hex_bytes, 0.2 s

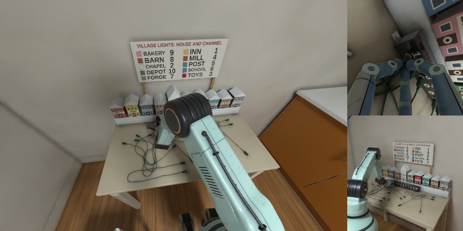R -91 667 544, -12 51 85, 83 -43 37, 5, tips 0 -14 146, 9 5 144, -6 3 145. Base. Camera 1503, 0 71 70, 100 0 0

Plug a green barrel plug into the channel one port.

813803826800800800FFF800800800800800800800800800800800800
